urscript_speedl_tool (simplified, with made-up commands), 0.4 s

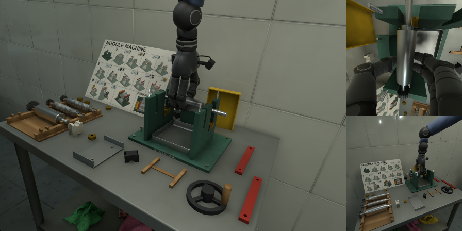R 65 251 669, 11 98 17, -50 20 -84, 34, tips 0 -27 176, 15 30 178, -15 30 178. Camera 1193, 4 42 91, 100 -8 0

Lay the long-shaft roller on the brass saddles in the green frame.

speedl(in_tool([-0.001, 0.010, 0.044, 0.00, 0.00, 0.00]), a=5)
rq_move(222)
set_thumb([0.000, 0.000, 0.000])
set_index([0.000, 0.000, 0.000])
set_middle([0.000, 0.000, 0.000])
